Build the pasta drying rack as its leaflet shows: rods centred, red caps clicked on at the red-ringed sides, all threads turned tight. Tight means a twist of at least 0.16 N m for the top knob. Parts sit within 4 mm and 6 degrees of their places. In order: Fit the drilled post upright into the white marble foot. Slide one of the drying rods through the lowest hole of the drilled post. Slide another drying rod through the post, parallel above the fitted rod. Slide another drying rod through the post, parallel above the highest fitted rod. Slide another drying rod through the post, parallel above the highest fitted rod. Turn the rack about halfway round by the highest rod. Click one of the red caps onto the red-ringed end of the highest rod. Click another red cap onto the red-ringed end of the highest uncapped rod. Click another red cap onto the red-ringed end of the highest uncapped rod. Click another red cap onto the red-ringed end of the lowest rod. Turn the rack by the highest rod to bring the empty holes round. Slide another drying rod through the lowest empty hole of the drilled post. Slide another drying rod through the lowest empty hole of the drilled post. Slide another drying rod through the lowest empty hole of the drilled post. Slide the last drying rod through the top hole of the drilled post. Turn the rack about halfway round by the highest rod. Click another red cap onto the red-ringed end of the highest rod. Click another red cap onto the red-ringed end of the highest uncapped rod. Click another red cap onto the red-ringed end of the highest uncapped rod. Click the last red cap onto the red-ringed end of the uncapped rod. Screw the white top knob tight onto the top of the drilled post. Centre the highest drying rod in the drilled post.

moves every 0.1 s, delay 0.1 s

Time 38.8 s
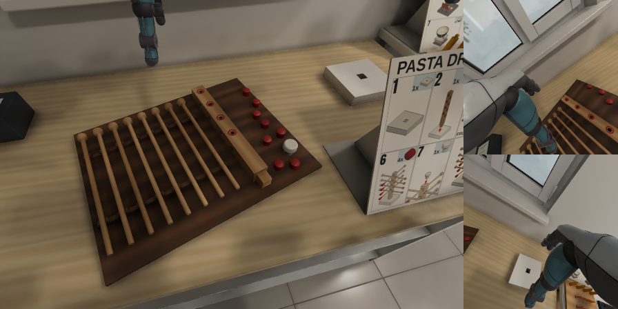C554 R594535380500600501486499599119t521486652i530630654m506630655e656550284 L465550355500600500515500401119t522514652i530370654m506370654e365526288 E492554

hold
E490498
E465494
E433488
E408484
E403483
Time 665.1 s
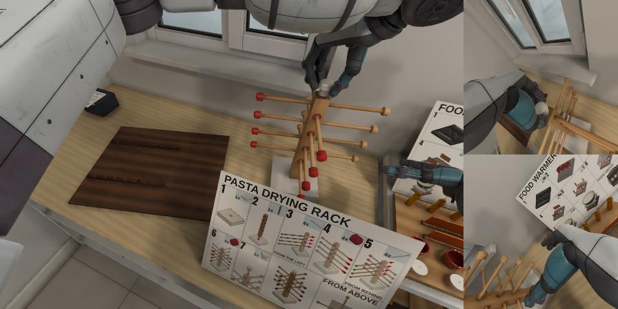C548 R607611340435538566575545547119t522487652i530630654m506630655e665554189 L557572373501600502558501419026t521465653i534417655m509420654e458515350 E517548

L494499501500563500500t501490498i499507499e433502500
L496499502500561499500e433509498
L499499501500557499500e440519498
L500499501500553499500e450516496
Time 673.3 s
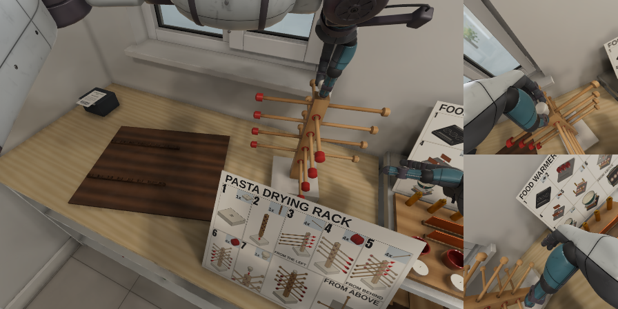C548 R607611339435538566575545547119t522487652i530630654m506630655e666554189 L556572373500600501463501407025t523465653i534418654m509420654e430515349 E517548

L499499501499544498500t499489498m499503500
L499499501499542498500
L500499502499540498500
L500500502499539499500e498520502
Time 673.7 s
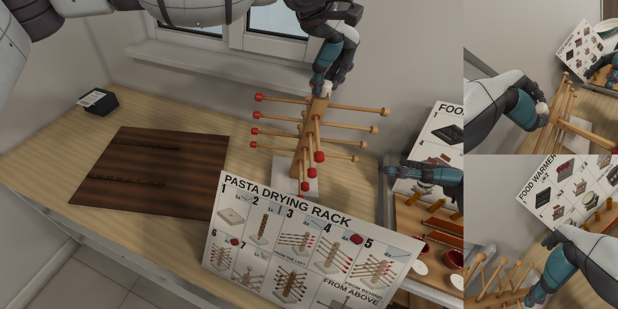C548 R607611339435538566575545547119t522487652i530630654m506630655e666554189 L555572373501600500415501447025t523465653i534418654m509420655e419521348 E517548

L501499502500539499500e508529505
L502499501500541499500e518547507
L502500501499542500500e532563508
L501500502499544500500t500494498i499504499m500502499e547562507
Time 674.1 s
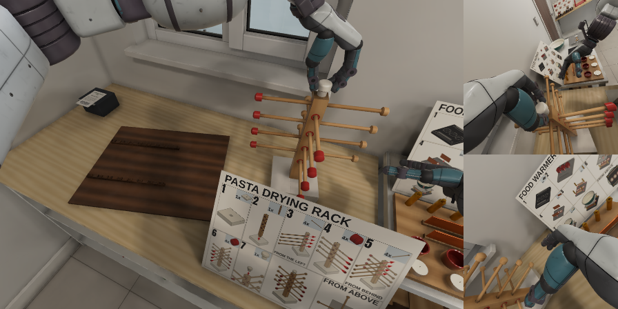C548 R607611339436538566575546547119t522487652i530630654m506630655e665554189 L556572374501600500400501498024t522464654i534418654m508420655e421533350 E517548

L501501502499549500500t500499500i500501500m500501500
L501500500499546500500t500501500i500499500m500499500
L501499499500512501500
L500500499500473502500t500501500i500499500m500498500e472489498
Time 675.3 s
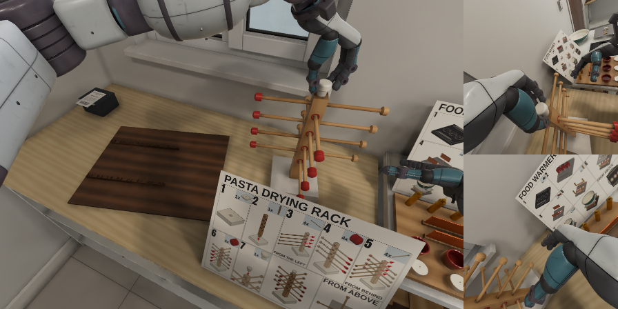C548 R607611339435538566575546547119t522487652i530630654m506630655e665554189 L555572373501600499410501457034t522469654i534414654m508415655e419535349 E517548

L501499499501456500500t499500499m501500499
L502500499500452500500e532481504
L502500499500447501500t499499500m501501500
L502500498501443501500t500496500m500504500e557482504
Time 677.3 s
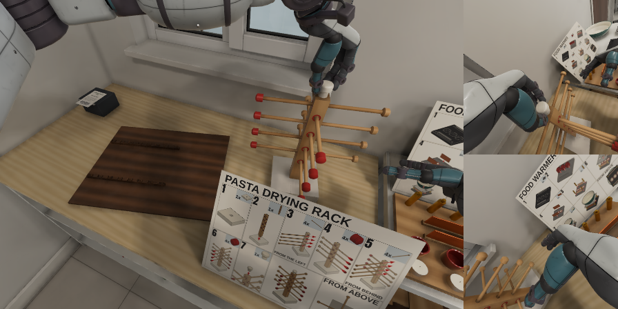C548 R607611339436538566575545547119t522487652i530630654m506630655e666554189 L555572373501600500412501452023t521463653i534416654m509422653e418524349 E517548

L502499502499541499500e515541506
L502499501499543499500e530557508
L501500501499545500500t501493498i499505499m500502500e544564507
L501500502499548500500t500498500i500502500m500501500e554549505
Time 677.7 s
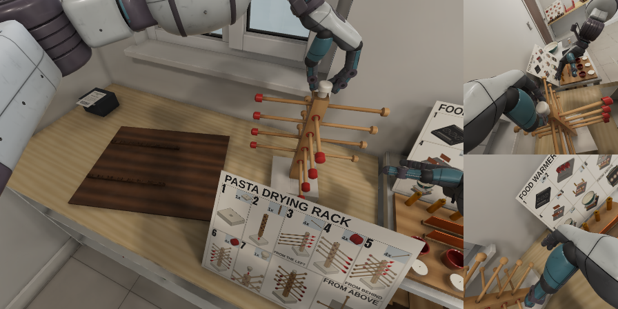C548 R607611339436538566575545547119t522487652i530630654m506630655e665554189 L556572374501600499400501507023t521463653i534416654m509422654e423539351 E517548

L502500501499552501500t500501500i500499500m500499500
L502500499499540501500
L502500499500520501500t500501500i500499500m500498500
L499500500500505501500t500501500i500499500
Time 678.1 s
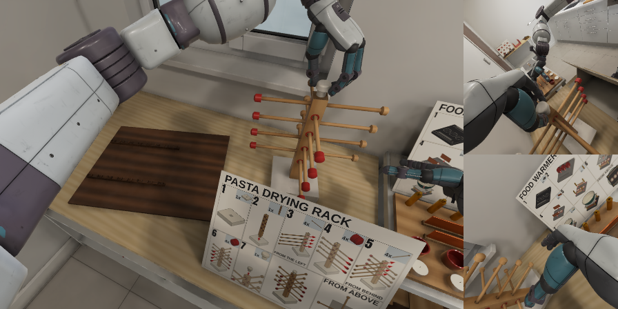C548 R607611339436538566575546547119t522487652i530630654m506630655e665554189 L556572374501600498424502565026t522465653i534415655m509422654e443551352 E517548

Lt500502500i500498500m500497500
Lm500498500
hold
Li500501500
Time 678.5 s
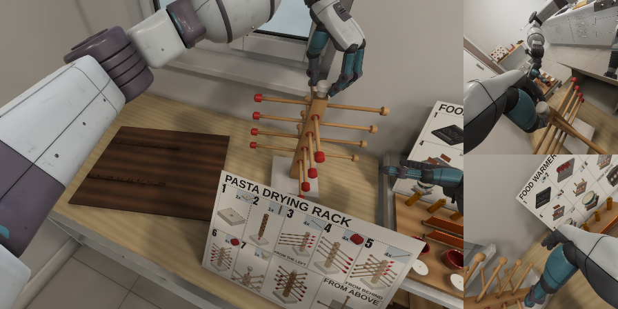C548 R607611339436538566575545547119t522487652i530630654m506630655e666554189 L556572374500600498427502569030t521467653i534413655m509419654e445551352 E517548

Li500502500
L501501500i500503500
L500501500
hold
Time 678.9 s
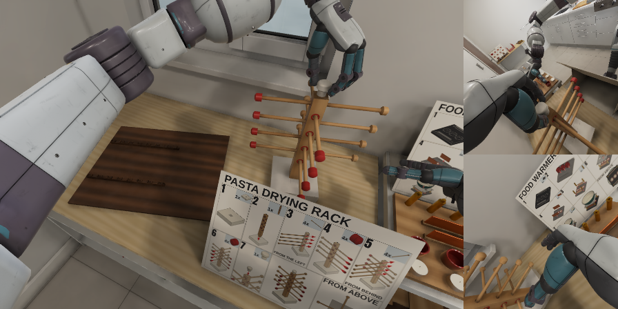C548 R607611339435538566575546547119t522487652i530630654m506630655e665554189 L556572374500600498427502568030t521467653i534415655m509418654e445551352 E517548

hold
hold
hold
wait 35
L499500500500480500500
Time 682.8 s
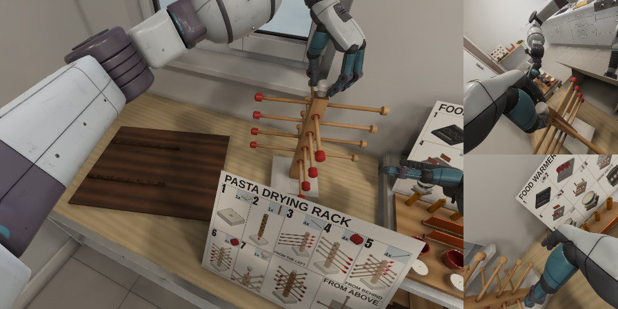C548 R607611339435538566575546547119t522487652i530630654m506630655e665554189 L556572374500600498427502568029t521467653i534416655m509418654e445551352 E517548

L499500500500459500500e455495498
L497499499500449500500e445488496
L497497498500452499500
L499499497500454498500
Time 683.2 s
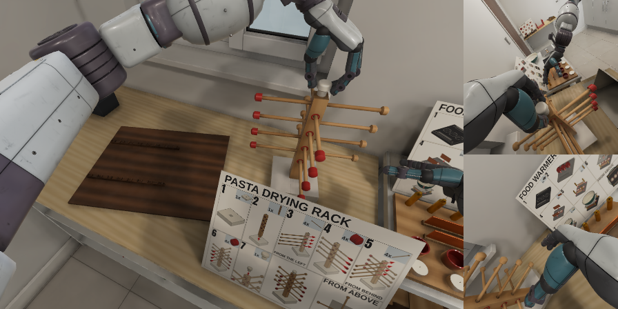C548 R607611339435538566575545547119t522487652i530630654m506630655e666554189 L556572374499600498403500523029t521467653i534416655m509418654e433549351 E517548

L501500498500456498500e472486496
L501500498501458499500t500501500m500499500e479476497
L500500498501459499500
L500499497501458499500e499478500
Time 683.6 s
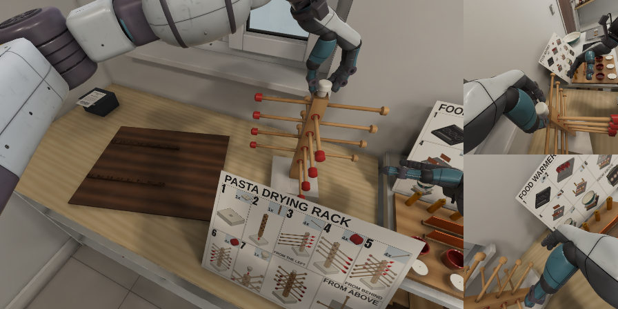C548 R607611339435538566575546547119t522487652i530630654m506630655e665554189 L556572374501600499407500464030t521468653i534416655m509418654e421543350 E517548

L500500498500456499500m500499500
L501499498500454500500m500499500
L502501498500451501500e533486506
L503500498501448501500i500501500
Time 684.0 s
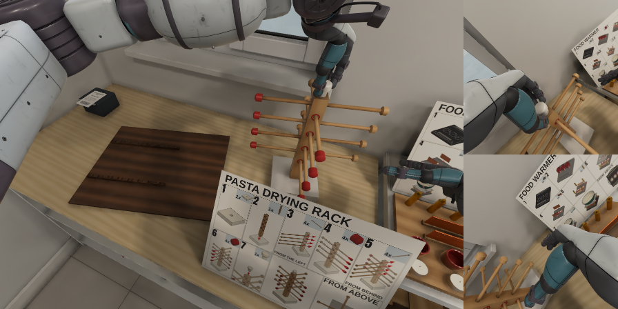C548 R607611339435538566575545547119t522487652i530630654m506630655e666554189 L556572373502600499444500417031t521468653i534416655m509416654e424536351 E517548

L503500498501443501500t500496500i500504500e556485505
L503499499501439501500t500495500i500506500m500499501
L503499499501442502500i500506500e565490500
L503502498500449502500t500499500i499501500e557469495
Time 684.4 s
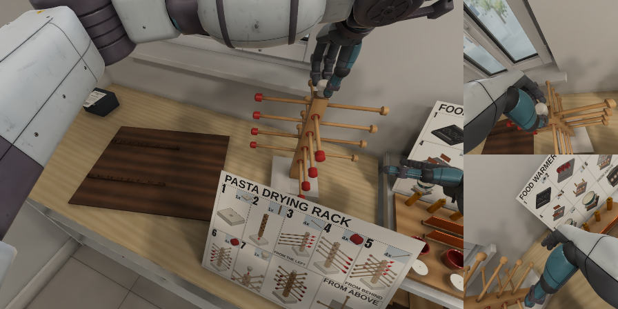C548 R607611339436538566575545547119t522487652i530630654m506630655e666554189 L556572373503600501520500402027t521465653i534419655m509416654e443531353 E517548

L502500499500455502500t501496499i499501499m500503499e546445490
L500497500501485502500t501492498i499502499m499506498e516444490
L498499500501525502500t501491497i499504498
L496498500500554501500e446487500
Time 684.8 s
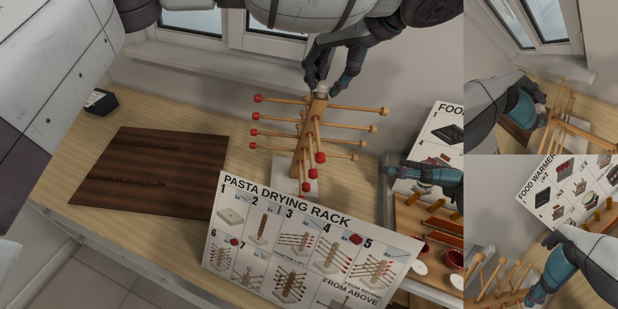C548 R607611339435538566575546547119t522487652i530630654m506630655e665554189 L557573373500600502555501417025t522464653i533420654m509416655e459516350 E517548

L494500501500563500500t500491498i500505499m500506498e432501501
L495498501500562499500e432508499
L498499501500558499500e438517498
L500499501500553498500e447516496
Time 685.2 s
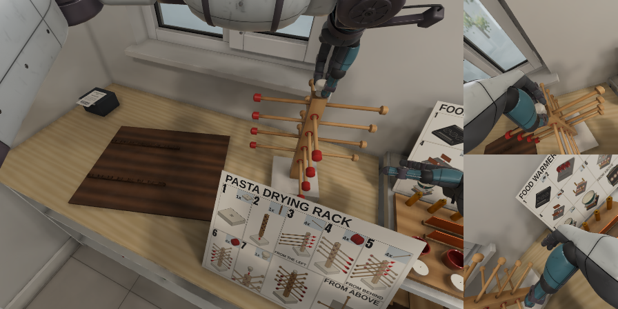C548 R607611339435538566575545547119t522487652i530630654m506630655e666554189 L556572373500600501477501403024t523464653i534422654m509416654e438514350 E517548

L500499501500549498500e459511495
L499499501499545498500
L499499502500543499500e480515498
L500499503500541498500t498491498i499503499m500506498
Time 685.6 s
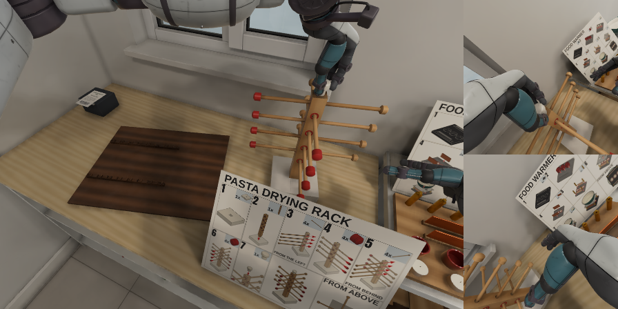C548 R607610339435538566575545547119t522487652i530630654m506630655e665554189 L556572373501600500423500437024t523464653i534422654m509416654e421518348 E517548

L500499503500540498500
L501499502499539499500
L501499502500541500500e516543507
L502499502500542499500e528559508
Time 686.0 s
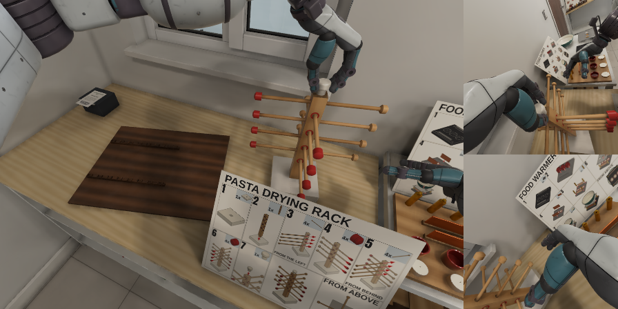C548 R607611339436538566575545547119t522487652i530630654m506630655e666554189 L556572373501600499401501486024t522464653i534422654m509416654e419527349 E517548

L501499502499544499500t499493498m500505498e541566507
L501499502499548500500t500498500i500501500m500502500e552549505
L502500501500551500500t500501500i500499500m500499500
L502499500500524500500
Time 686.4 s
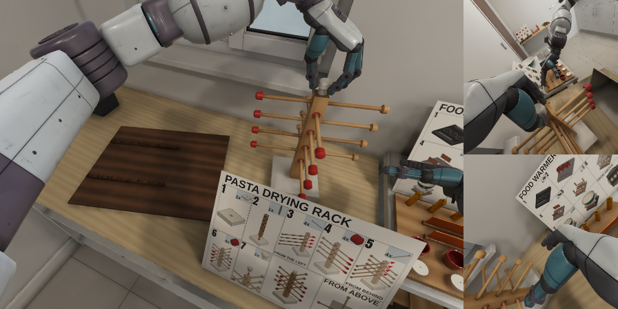C548 R607611339436538566576545547119t522487652i530630654m506630655e666554188 L556572374501600498411502546025t522465653i534422654m509416655e433549351 E517548

L501500499500483501500t499501500i500498500m500499500e482492499
L497500499500456501500m500499500e452479497
L494498498501452499500t500502500i500497500m500497500
L496498498501455499500
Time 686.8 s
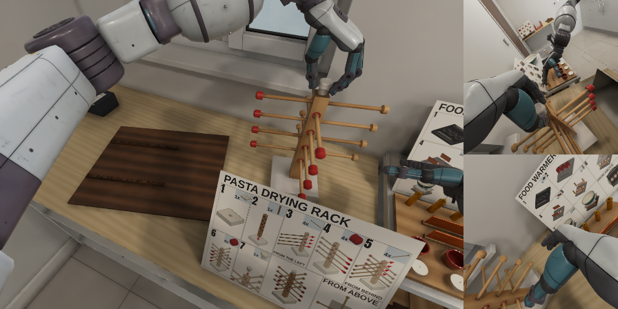C548 R607611339435538566575546547119t522487652i530630654m506630655e665554189 L556572374500600498403500525029t521466654i534420654m509415655e432547352 E517548

L500500499500457499500m500499500e472482495
L503501499500458499500e480474496
L501500499501459499500t500501500i500499500m500502500
L499499498501459499500m500502500e498477499
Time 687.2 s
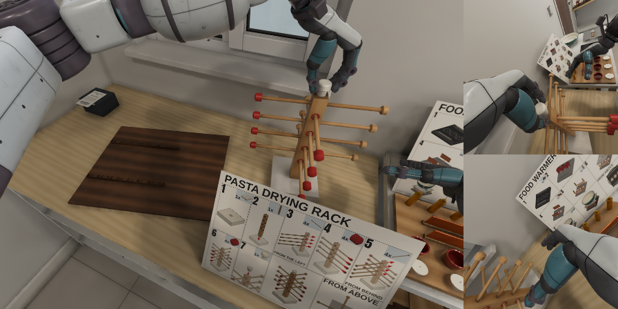C548 R607611339435538566575546547119t522487652i530630654m506630655e665554189 L556572373501600498406500467032t522468653i534418654m509413655e420538350 E517548

L499498498501458499500m500502500
L500499499501457500500
L502501499501454501500e529484504
L503500499501449501500
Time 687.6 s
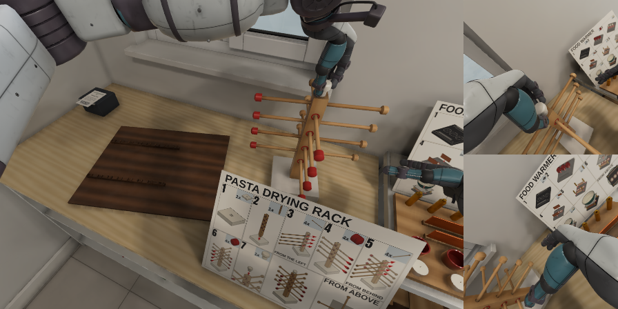C548 R607610339435538566575545547119t522487652i530630654m506630655e666554189 L556572373502600499440501420032t522468653i534417654m509415655e422530350 E517548

L503499498501445501500t500497500i500502500m500503500e553484505
L502500498501441501500t500495500i500504500m500505500
L502499499501438502500m500505500e569492501
L503500499500438502500t500499500i500499501m500501500e569476495
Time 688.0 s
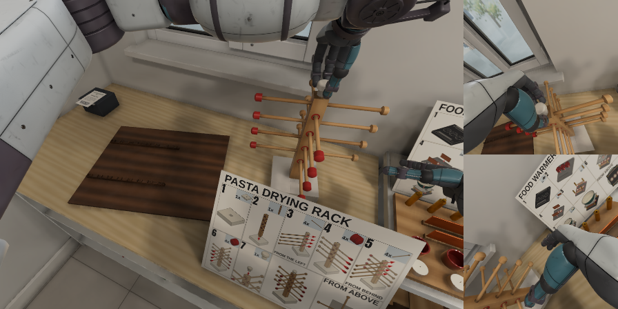C548 R607611339435538566575546547119t522487652i530630654m506630655e665554189 L556572373503600501513500401027t521466654i534418654m509417655e440525352 E517548

L503500499500446503500t501496499i499500500m500502499e559461490
L501499499501467503500t501491498i499502499m500503498e537468491
Lt502489497i499505498m500506497
L498498500500498501500m500506498
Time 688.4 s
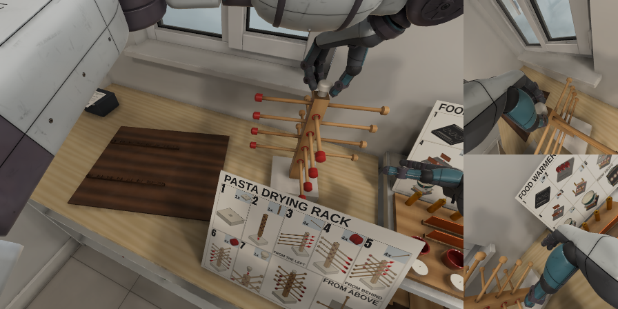C548 R607611339435538566575546547119t522487652i530630654m506630655e665554189 L556572373500600502568501427026t521465653i533418655m509417655e461515350 E517548

Lt501490498i500505499m500507498
L500499500
hold
L502499498t501489497
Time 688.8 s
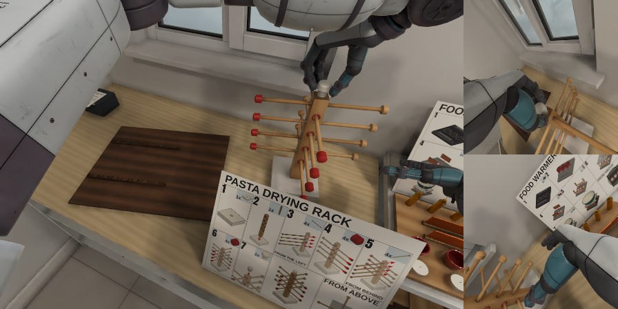C548 R607611339436538566575545547119t522487652i530630654m506630655e666554189 L557572373500600502568501427025t522465653i534419654m509418655e462515349 E517548

L501498498
hold
hold
hold
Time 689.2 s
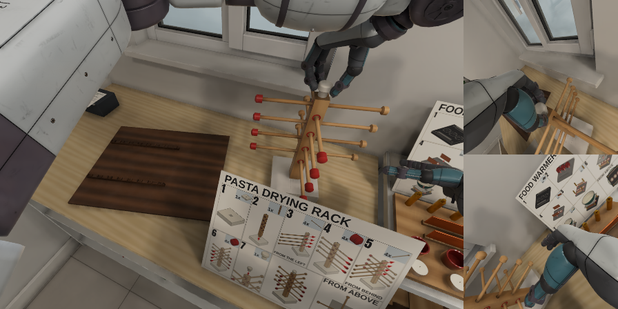C548 R607611339435538566575546547119t522487652i530630654m506630655e665554189 L557572372500600502568502427025t522465653i534419654m509418655e463515349 E517548

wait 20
Lt502489497
hold
hold
hold
hold
hold
hold
hold
hold
hold
hold
hold
hold
hold
hold
hold
hold
hold
hold
L499498500500524500500e477492501
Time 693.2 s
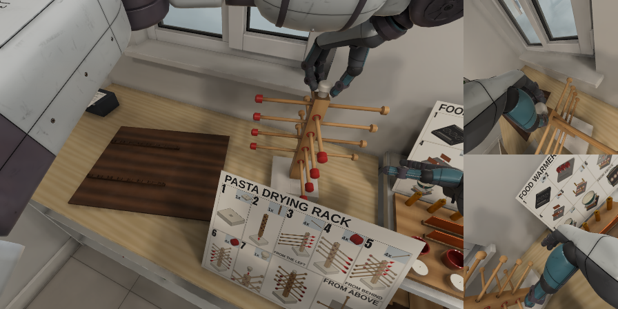C548 R607611339435538566575546547119t522487652i530630654m506630655e665554189 L557572372500600502568502427025t522465653i534419654m509418655e463515349 E517548

L499498500500549500500
L496498500500563500500e434495502
L495498500500563499500e430506501
L496498501500560499500e433512499
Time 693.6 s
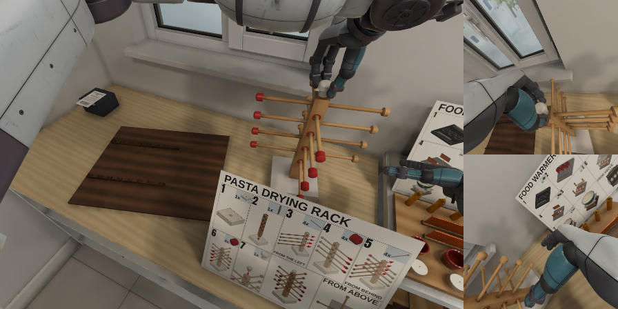C548 R607611339435538566575545547119t522487652i530630654m506630655e665555189 L557573373500600501511501401025t524465653i534419654m509419655e448513350 E517548

L498499501499556499500e439516497
L499497501499552498500e451512495
L499498501499547498500e462509495
L499499501500544498500t499490497i499504499m499506497
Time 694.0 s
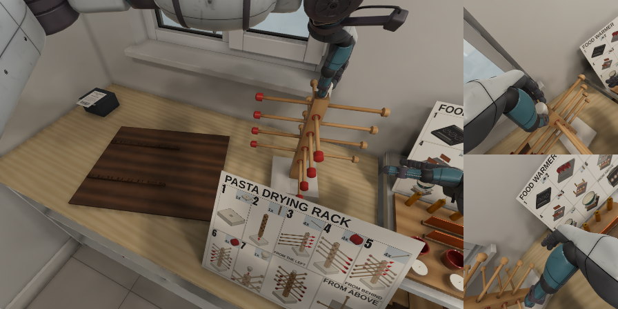C548 R607611339436538566575545547119t522487652i530630654m506630655e665554189 L556572373501600500440501420025t524464653i534419655m509419655e426517349 E517548

L499497501500542498500e481515498
L500498502499540499500
L500498503499539499500
L501499501499539499500e506533505
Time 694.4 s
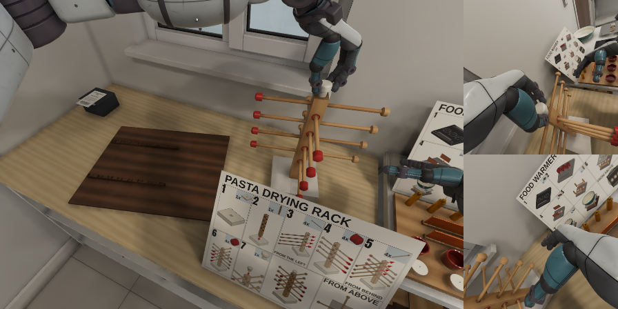C548 R607611339436538566575545547119t522487652i530630654m506630655e666554189 L556572373501600500407501464025t524464653i534419655m508419654e418522348 E517548

L501498501499540499500e517549507
L502499501499542500500t498490498e532562508
L501499502499545500500t499494499i500503499m500503499e545563506
L501499501499549500500t500499500i500501500m500501500
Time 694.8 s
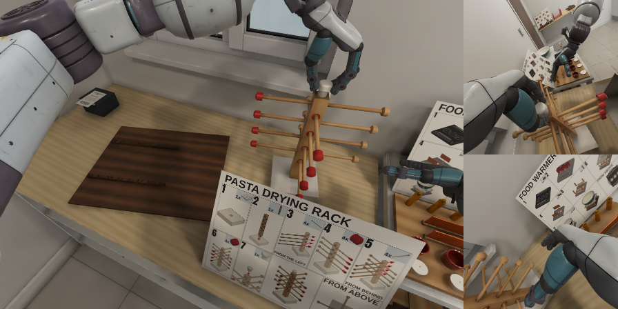C548 R607611339436538566575545547119t522487652i530630654m506630655e666554189 L556572373501600499402501520025t523464653i534419655m508419654e425540351 E517548

L502499500499546500500t500501500i500499500m500499500
L502499499500512501500
L500500498500473501500t500501500i500499500m500499500e473489499
L496500499500452501500i500498500m500498500e449479496
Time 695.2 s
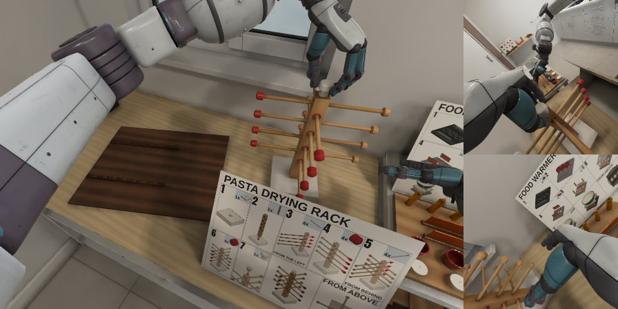C548 R607611339435538566575546547119t522487652i530630654m506630655e664554189 L556572374500600498415501553028t524466653i534417655m508418654e439550352 E517548

L494499498500452499500t500501500e453477495
L497500498500455499500t500501499m500499500e465481495
L501501498500457499500
L502500498500458499500e482475496
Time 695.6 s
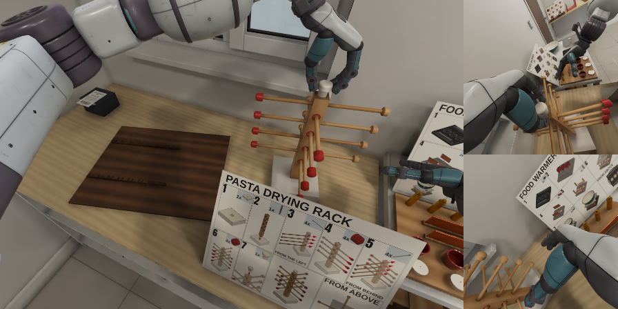C548 R607611339435538566575545547119t522487652i530630654m506630655e666554189 L556572373501600498400501491030t524467653i534416655m508416654e424542351 E517548

L501500498500459499500
L499499498501458499500t499500501m500499500e500475499
L499501498501457500500
L500500498501456500500t498501501
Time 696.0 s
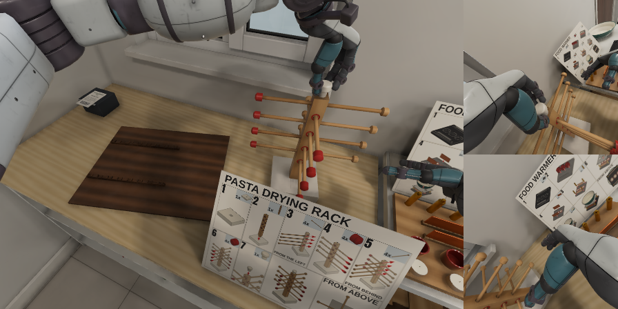C548 R607611339435538566575546547119t522487652i530630654m506630655e666554189 L556572373502600499422501438031t523468653i534416655m508416654e420533350 E517548

L502501499500452500500e533485505
L503501499500448501500t499500500i500501500m501500500
L502500498500443501500t499496500i500504500m501503500e556485505
L502499498501439501500t500494500i500505500m501504500
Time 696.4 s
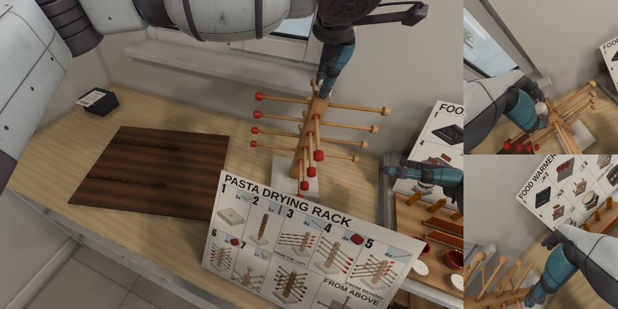C548 R607611339435538566575546547119t522487652i530630654m506630655e665554189 L556572372503600499477500403032t522468653i534416655m509415654e431527351 E517548

L502500499501438502500i500505500m500504500e569488499
L503502499500438503500t500499500i500501500m499500500e567471493
L502500500500464503500t501495498i499501499m500502499e540457490
L500501500501510502500t502491498i499503499m500504499e495466494
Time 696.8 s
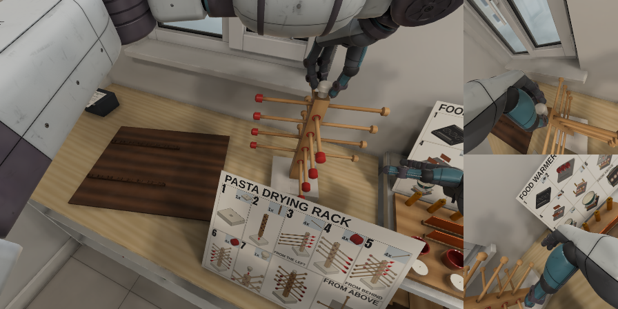C548 R607611339435538566575545547119t522487652i530630654m506630655e665554189 L557572372502600501557500418027t521466654i534419655m509417655e455521351 E517548

L497500500501547501500t502489497i499505499m500505498
L493500500500561500500e436499501
L494500501500562500500t499491498e432509500
L497500502500558499500m500505499e437514498
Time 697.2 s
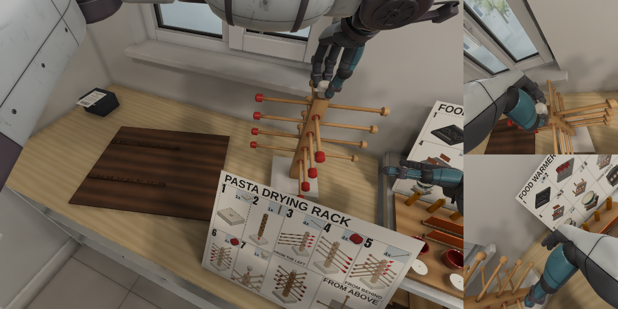C548 R607611339435538566575545547119t522487652i530630654m506630655e666554189 L557572372500600501501501400025t523464653i534419655m509418654e445513350 E517548

L500500501500554499500
L500499501499549499500e456518496
L499500501499545499500
L499499502499543498500
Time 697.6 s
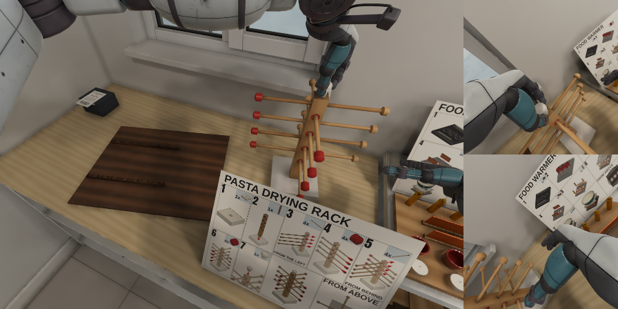C548 R607611339435538566575546547119t522487652i530630654m506630655e665555189 L556572372500600500435500424025t522464653i534420655m509418655e424519349 E517548

L499500502499542498500
L500500503499541498500e493520501
L501500502499540499500
L502499502499540499500e515540506
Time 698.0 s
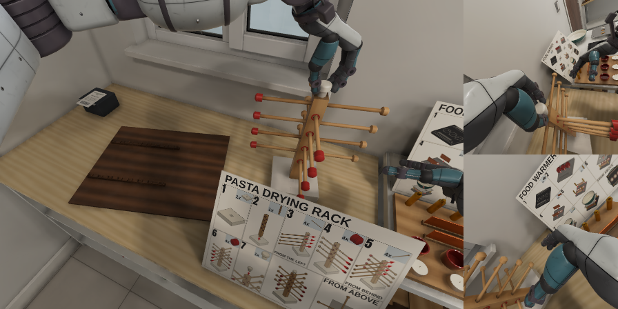C548 R607611339436538566575546547119t522487652i530630654m506630655e666554189 L556572373501600499404501472025t522464653i534420655m509418655e418526349 E517548

L502499501500541500500e528559508
L501500502499543500500t499491498e541566506
L501501502499548500500t500497499i500502499m500502499e552550505
L501500501499552500500t500501500i500499500m500499500
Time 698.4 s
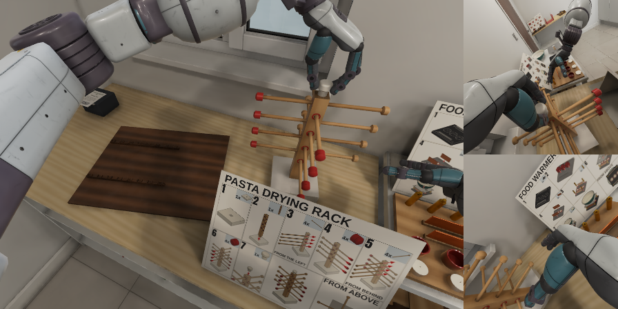C548 R607611339436538566575545547119t522487652i530630654m506630655e666554189 L556572373501600499404502528025t522464653i534420655m509418655e428545351 E517548

L502501500500542501500
L502499499500522501500t500501500i500499500m500498500
Lt499501500i500499500
Lt499503500i500497500m500497500
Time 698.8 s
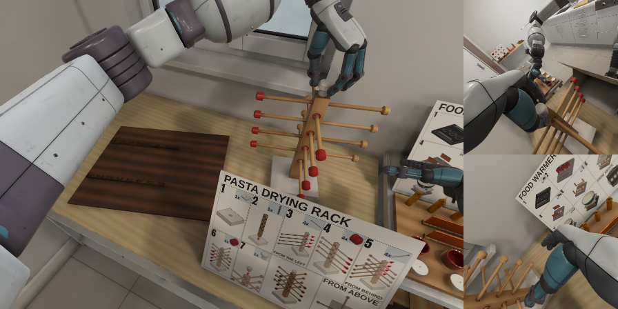C548 R607611339435538566575546547119t522487652i530630654m506630655e665554189 L556572374501600498427502568028t523466653i534418655m509417655e444551352 E517548

hold
Lm500499500
L501501500i500499500
L500501501
